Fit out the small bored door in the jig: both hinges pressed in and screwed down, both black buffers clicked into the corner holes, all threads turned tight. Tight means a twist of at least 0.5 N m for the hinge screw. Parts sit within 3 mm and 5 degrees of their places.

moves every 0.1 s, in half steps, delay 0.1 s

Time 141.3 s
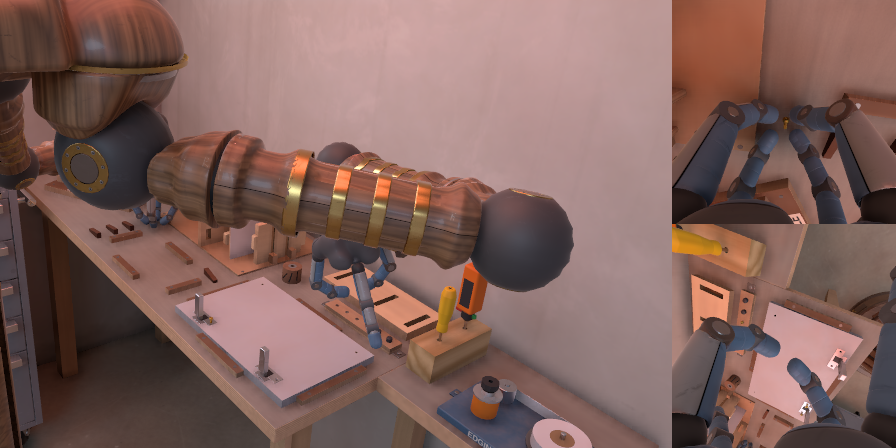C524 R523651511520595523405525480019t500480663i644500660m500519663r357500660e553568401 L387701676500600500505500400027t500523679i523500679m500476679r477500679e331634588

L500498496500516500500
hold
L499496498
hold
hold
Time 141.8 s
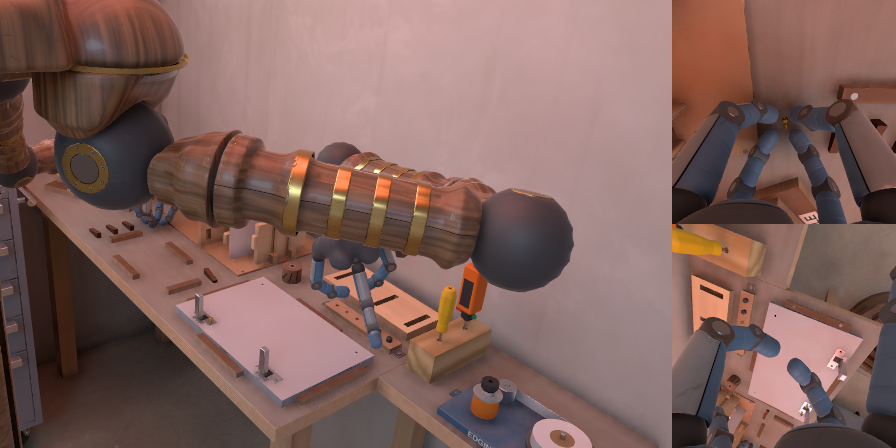C524 R524651511520595523405525480019t500480663i644500660m500519663r357500660e553568401 L387701676500600500495500400027t500523679i523500679m500476679r477500679e330633588

hold
L502498495500492500500t500495500i495500500m500505500r505500500e501498502
L504498491500486500500t500490500m500510500e503502501
L504498491500488500500t500495500i495500500m500505500r505500500e504504498
L502498492500492500500t500495500i494500500m500505500r506500500
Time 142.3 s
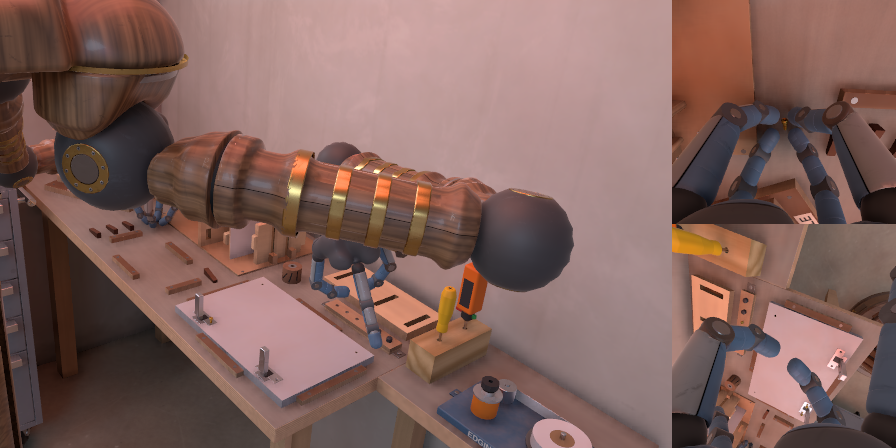C524 R524651511520595523405525480019t500480663i644500660m500519663r357500660e553568401 L387701675500600500500500400019t500518679i520500679m500480679r480500679e330633588

Lt500499500i498500499m500502499r502500499
Lt500497499i496500498m500505498r504500498
Lt500499499i498500499m500501499r502500499
Lt500498499i496500499m500503499r504500499
L503498494500502500500
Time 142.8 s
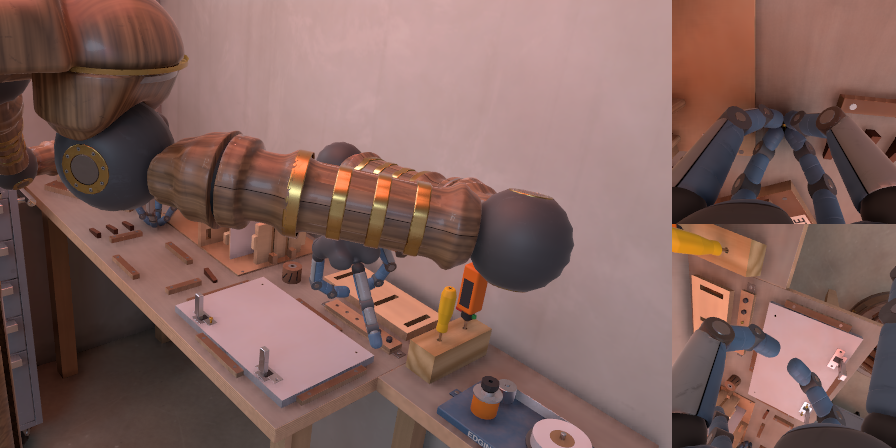C524 R524651511520595523405525480019t500480663i644500660m500519663r357500660e553568401 L388701675500600500504500400008t500513678i514500678m500486678r486500678e330634587

L506498490500506500500
L509498484502512499500t500501501i500500501m500499501r499500501
L512498480502516499500t500499500i498500499m500502499r502500499
L516498475500520500500
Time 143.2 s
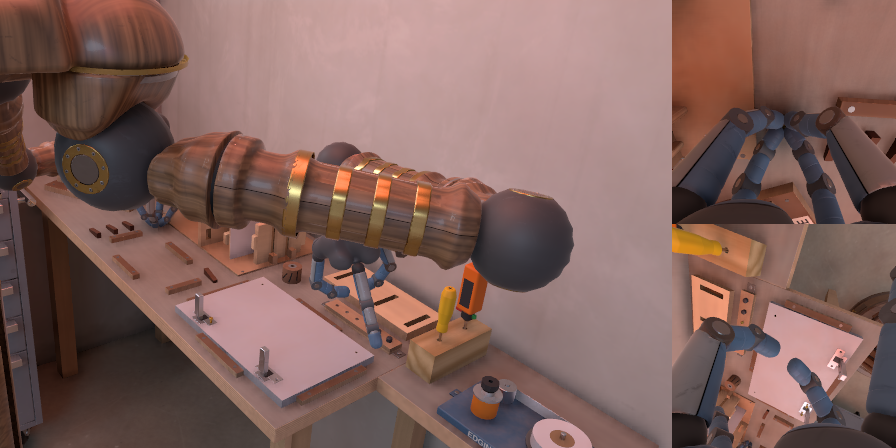C524 R524651511520595523405525480019t500480663i644500660m500519663r357500660e553568401 L389701674500600500500500400006t500513678i513500678m500487678r487500678e329635587

L519496472500526500500t500500501i500500501m500500501r500500501
L518496467500530500500t500501501i501500501r499500501
L516498464500530500500
L514498463500530500500e490500494
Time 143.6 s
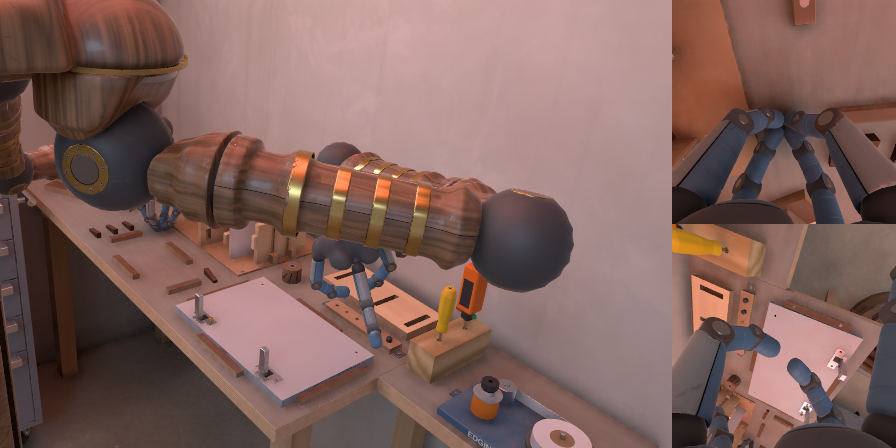C524 R524651511520595523405525480019t500480663i644500660m500519663r357500660e553568401 L393701667500600500480500402008t500513679i514500679m500486679r486500679e328636584

L510498460500532500500
L504498461500532500500
L498498460498532501500
L492498461498530501500
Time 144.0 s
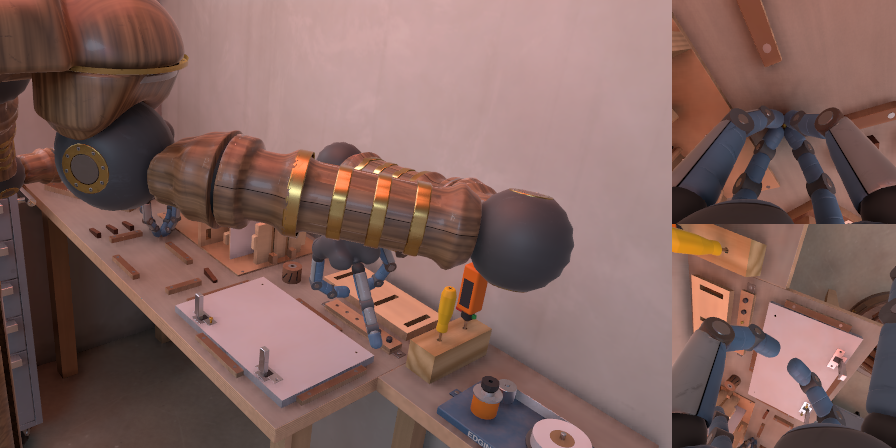C524 R524651510520595523405525480019t500480663i644500660m500519663r357500660e553568401 L395701659500600501457501410008t500514679i514500679m500486679r486500679e324638581

L489498460498530501500
L488498461500532500500
L486498462499532498500e472496486
L483498461497530499500e471492489
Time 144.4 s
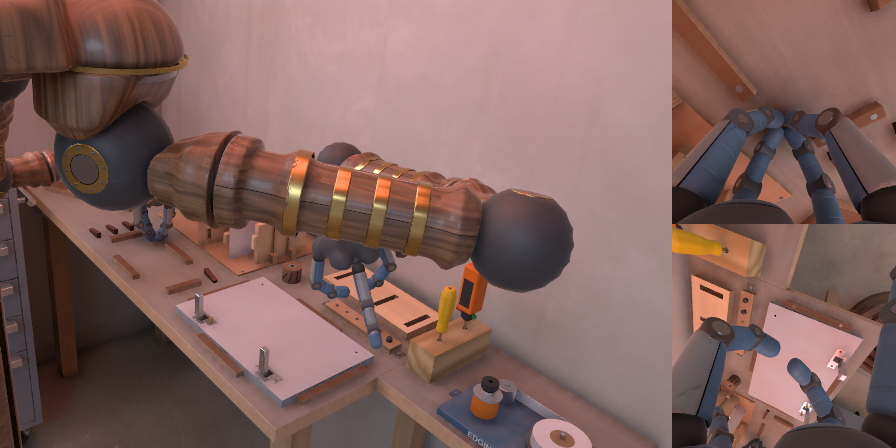C524 R524651511520595523405525480019t500480663i644500660m500519663r357500660e553568401 L393701651500600501436501423008t500514679i514500679m500486679r486500679e319639577

L481498462498530501500
L483498461500530500500
L485498460500530500500
L486498462498526501500
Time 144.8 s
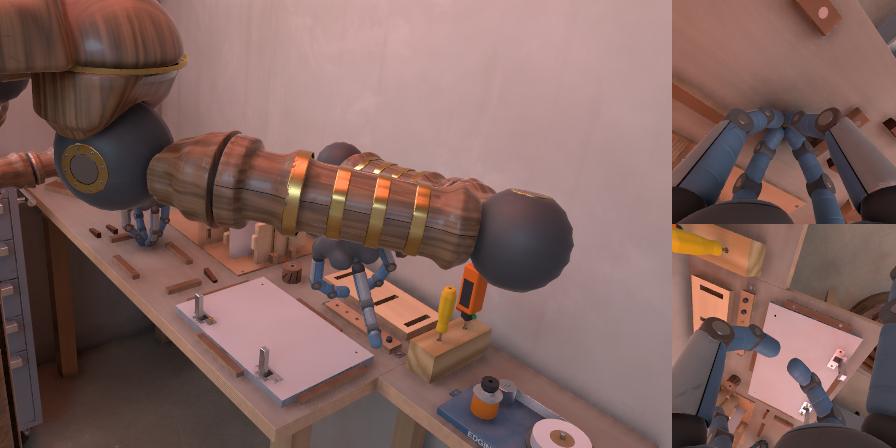C524 R524651511520595523405525480019t500480663i644500660m500519663r357500660e553568401 L389701643500600501420501441008t500514679i514500679m500486679r486500679e312638572

L489498463498522501500
L494498464498518501500
L496498468500514500500
L499498473500510500500e486490499
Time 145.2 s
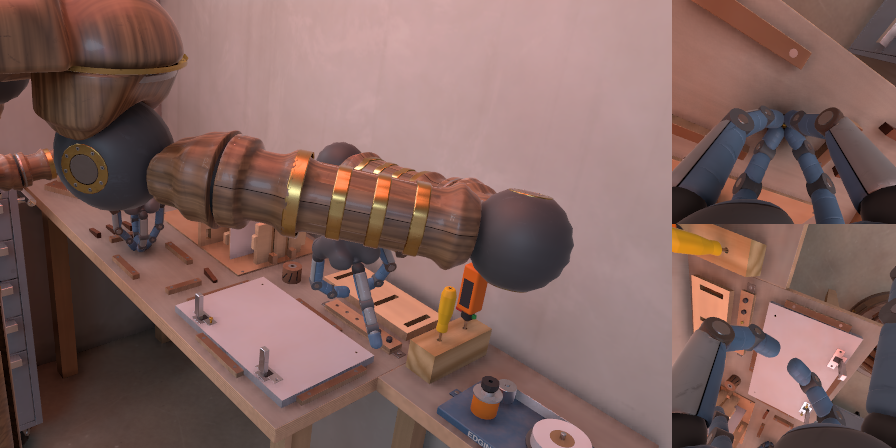C524 R524651510520595523405525480019t500480663i644500660m500519663r357500660e553568401 L387701635500600501410500456008t500514679i514500679m500486679r486500679e306637568

L502498478497508499500e485482510
L502498483e489480513
L500498488500502500500e491482512
Le496488509
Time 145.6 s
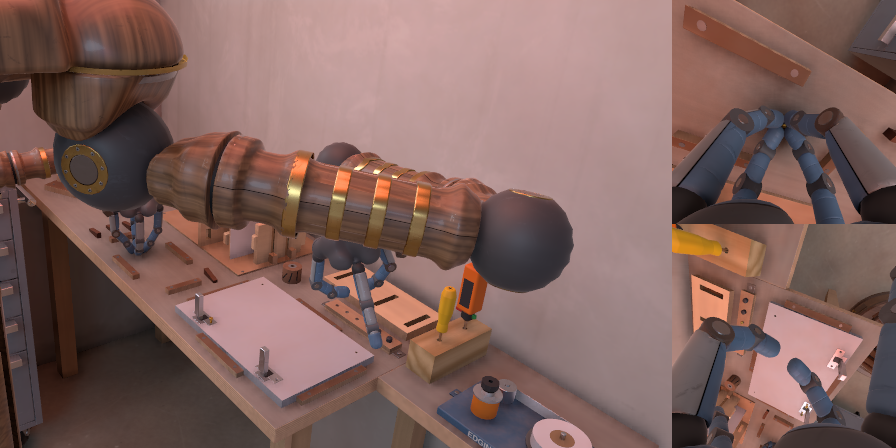C524 R524651510520595523405525480019t500480663i644500660m500519663r357500660e553568401 L387701630500600500408500462008t500514679i514500679m500486679r486500679e303635568

L500498496
hold
hold
hold
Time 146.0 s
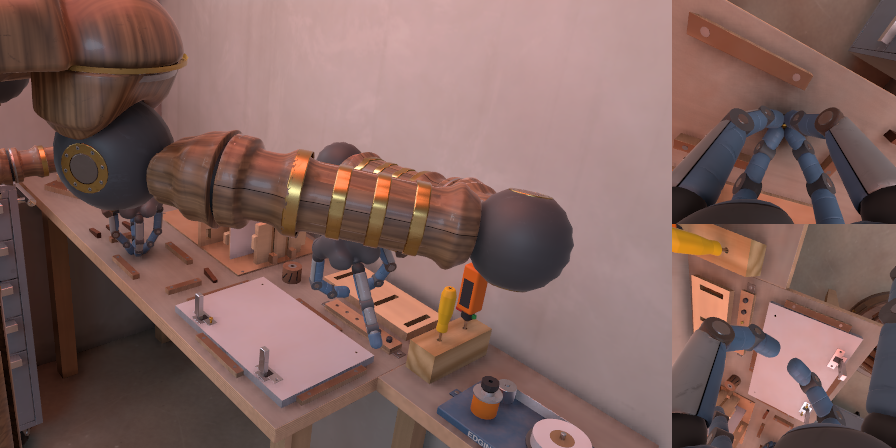C524 R524651510520595523405525480019t500480663i644500660m500519663r357500660e553568401 L387701629500600500407500462008t500514679i514500679m500486679r486500679e302633569

hold
L500498500
hold
hold
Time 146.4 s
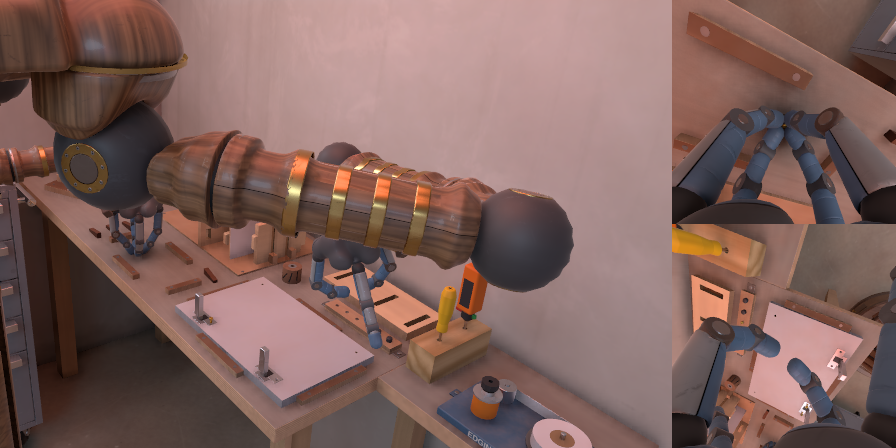C524 R524651510520595523405525480019t500480663i644500660m500519663r357500660e553568401 L387701629500600500407500462008t500514679i514500679m500486679r486500679e302633569

hold
R503492510501508502500 Lt500505500i505500500m500495500r495500500
R507488526501516506500 Lt500511500i511500500m500489500r489500500
R512498543503526510500 L499500498
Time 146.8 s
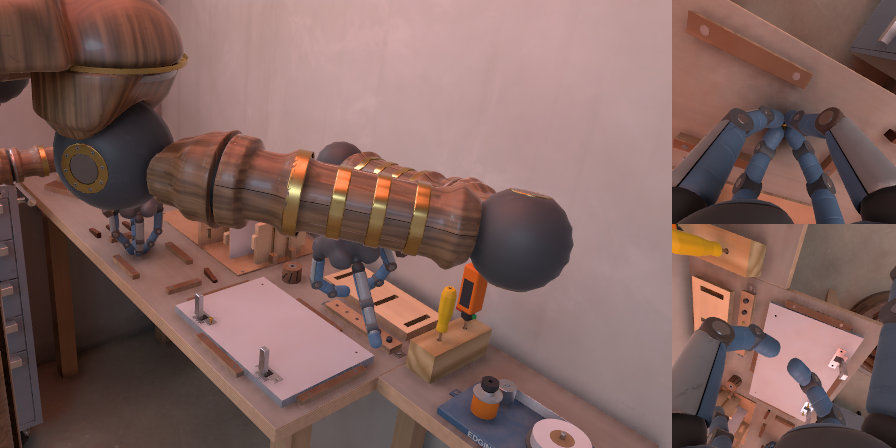C524 R524651511520595523405525482019t500480663i644500660m500519663r357500660e554568402 L387701629500600500407500462010t500515679i514500679m500486679r486500679e302633569

R515510556504534511500 L499498498
R517520559507542512500 L499482498
R518524558509546511500 L499466498500498500500t500501500
R517528555511548512500 L499464498500486500500e495480519
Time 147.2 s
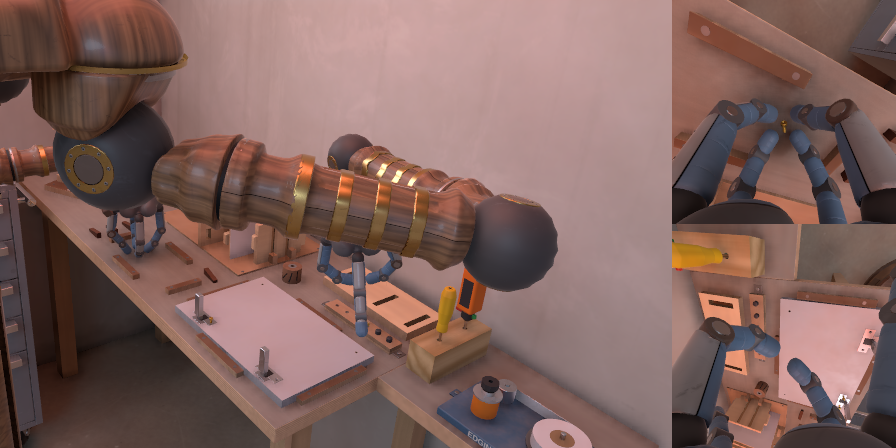C524 R527653523517596521402516508019t500480663i644500660m500519663r357500660e554575412 L387700630500600500407500462029t500524679i524500679m500476679r476500679e302633569

R514530550513550511500 L498472496500472500500e490470524
R512532546512550509500 L500480496500458500500e490468524
R513534545511548508500 L500486496500450500500e499486514
R512536543512548509500 L499490498500448500500e503500505
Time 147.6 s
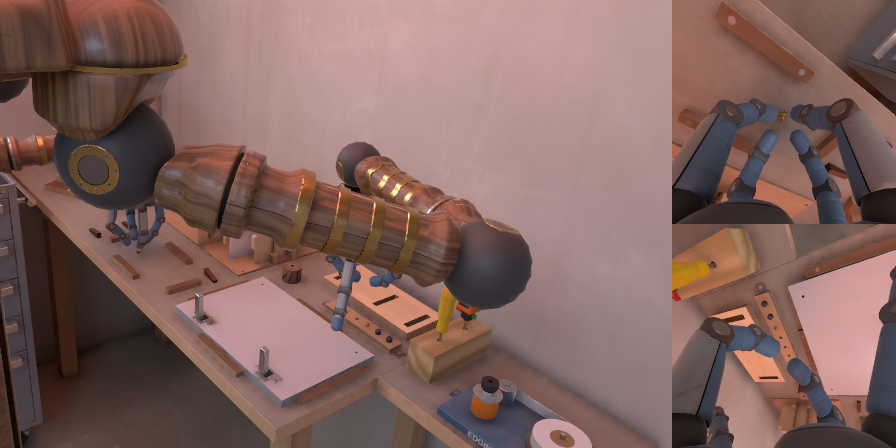C524 R531660535517596522411505546019t500480663i644500660m500519663r357500660e552587421 L387694629500600500417500444030t500525679i525500679m500476679r475500679e299627573

R512536539510550510500 L499490498499446498500e502494508
R511538537509550511500 L501490497499446498500e499488510
R511540537509548511500 L501490497500448500500e498484513
R511544537505548513500 L499490498500448500500e503498505
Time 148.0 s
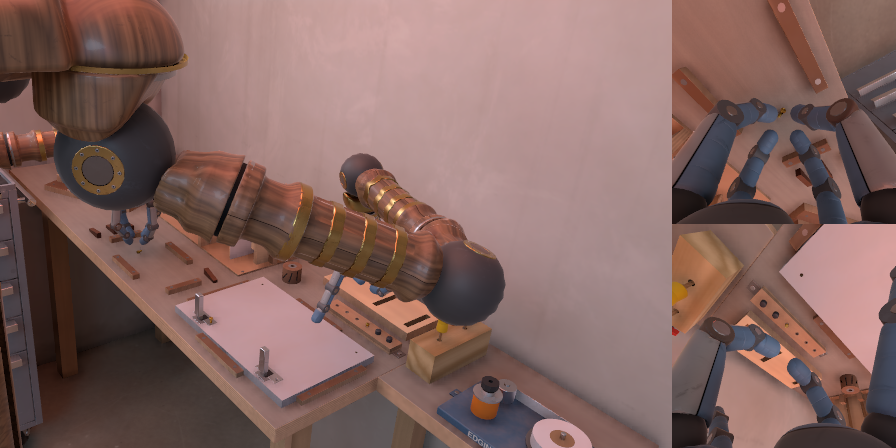C524 R534668545517596522435494576019t500480663i644500660m500519663r357500660e548598429 L387692630500600500447500415030t500525679i525500679m500476679r475500679e299626574

R510546535500548516500 L499490498500446500500e503498505
R509548534494546517500 L500492496500446500500e500494509
R510550531491544516500 L499492498500448500500e504500503
R509550525488540516500 L501492497500448500500e501494506
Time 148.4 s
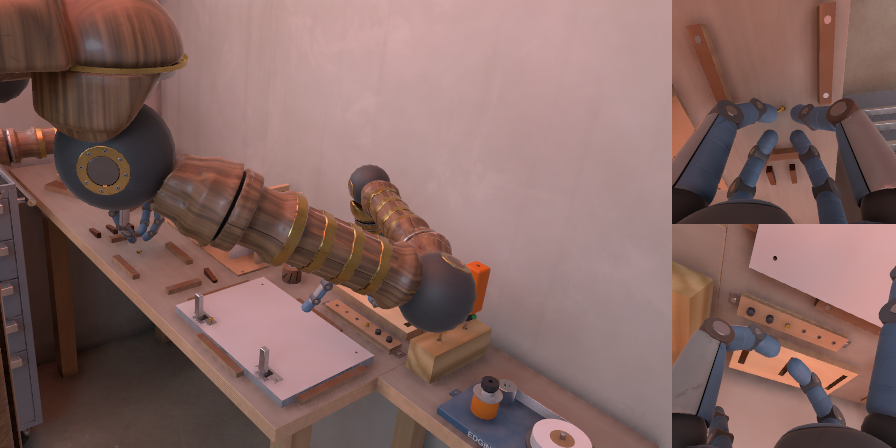C524 R536678553513598517464489593019t500480663i644500660m500519663r357500660e543607440 L387690630500600500481500402030t500525679i525500679m500476679r475500679e298624575

R506548519488536516500 L500490496500446500500e501494506
R505542513488528511500 L500490496500446500500e502500504
R505536509490522508500 L498490496500448500500e500492509
R503526505496516505500 L499490498500448500500e503498505
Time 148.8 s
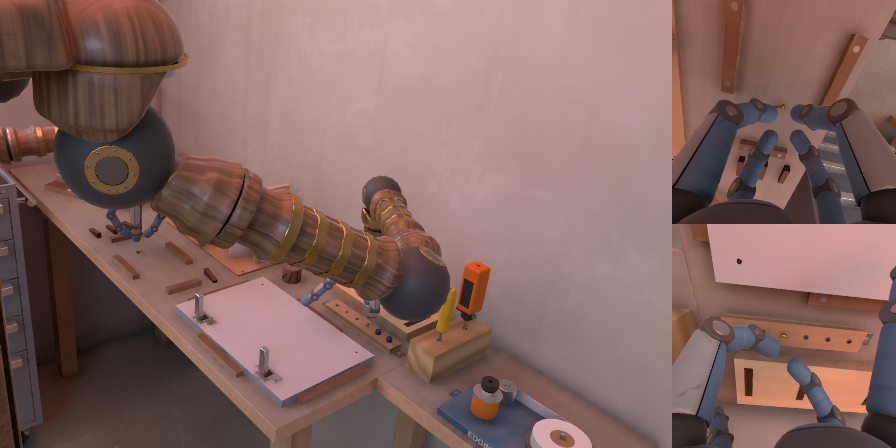C524 R537690559502600503497497600019t500480663i644500660m500519663r357500660e537611452 L387689629500600500527500404030t500525679i525500679m500476679r475500679e298624575

R501518502498508501500 L501490497500446500500e503498505
R502510499500504500500 L501490497500446500500e500492509
R499508498 L499490498502448499500e503498505
R499506498 L499494498502450499500e500492509
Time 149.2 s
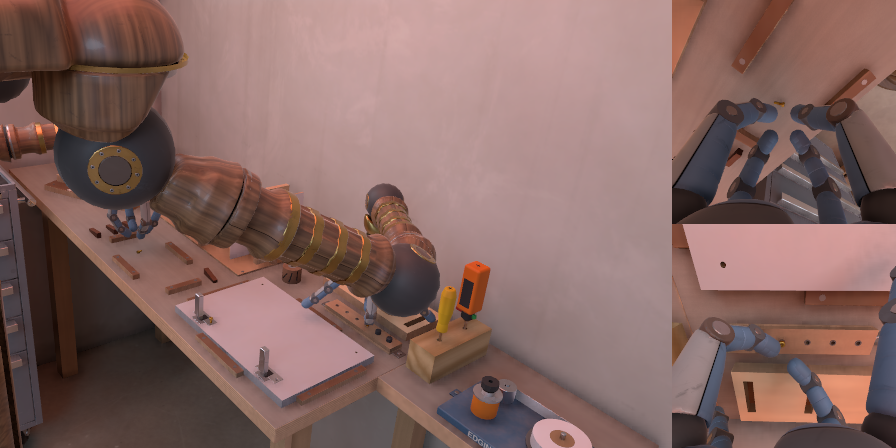C524 R538695560500600500505500600019t500480663i644500660m500519663r357500660e535613456 L387687629500600500564500423030t500525679i525500679m500476679r475500679e298623576

L500496496500454500500e500492509
R500500496 L499498498500460500500
L501502497500468500500
L501504497500478500500e505502502
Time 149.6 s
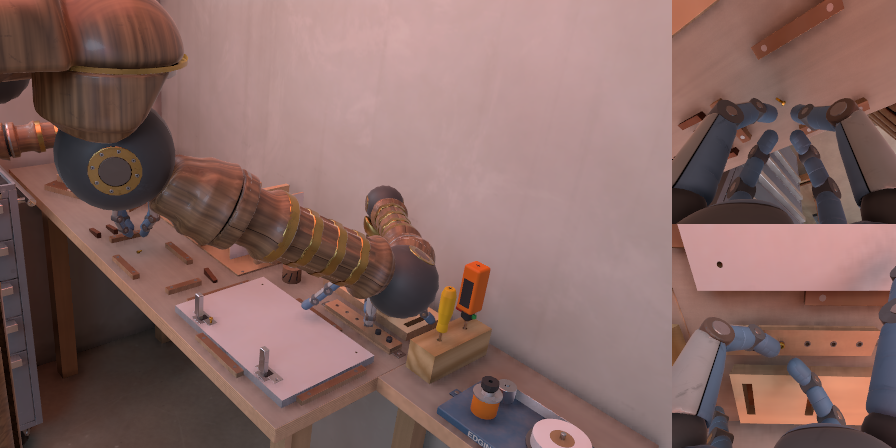C524 R538696560500600500505500600019t500480663i644500660m500519663r357500660e535614456 L387686630500600500587500450030t500525679i525500679m500476679r475500679e298623576

L500502496500486500500e499488510
R499498498
L499498498
hold
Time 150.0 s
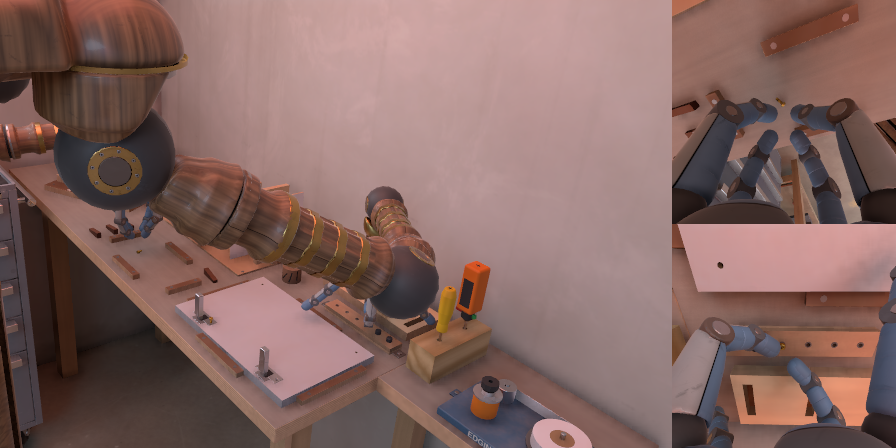C524 R538696560500600500505500600019t500480663i644500660m500519663r357500660e535614456 L387687629500600500592500461030t500525679i525500679m500476679r475500679e297623576

hold
Li501500500m500499500r499500500
Lt500512504i517500506m500487504r483500506
Lt500540508i559500508m500460508r441500508
Lt500566504i586500497m500434504r414500497
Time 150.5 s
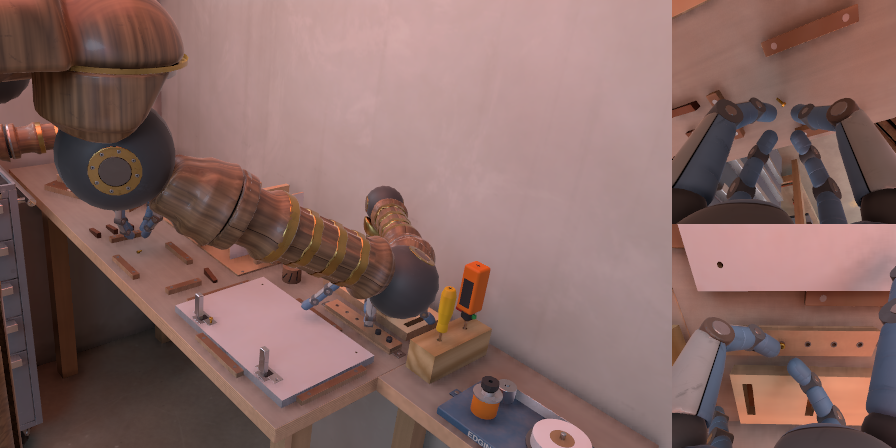C524 R538696560500600500505500600019t500480663i644500660m500519663r357500660e535614456 L387687630500600500592500461036t500528680i529500681m500472680r471500681e297623576

Lt500566495i594500476m500431495r406500476
Lt500544492i566500471m500452492r434500471
Lt500520494r465500479
Li515500489m500492497r485500489
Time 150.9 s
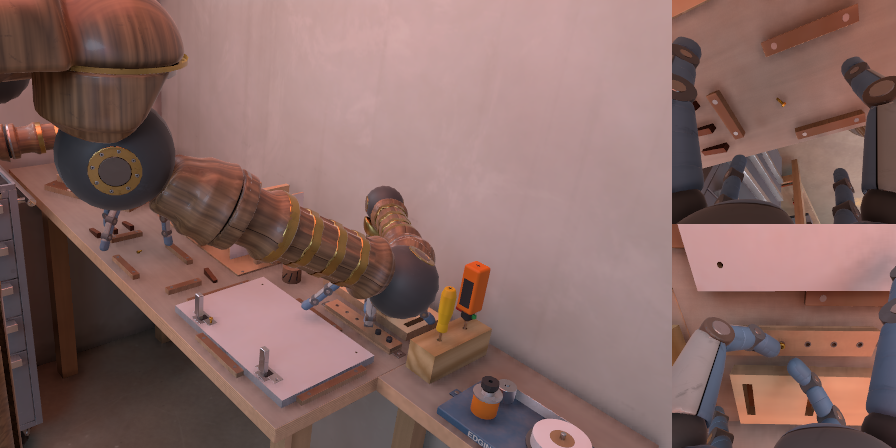C524 R538696560500600500505500600019t500480663i644500660m500519663r357500660e535614456 L387687630500600500592500461186t500603681i631500669m500398682r369500669e297623576

hold
hold
hold
R500502496 Lt500494500m500502500
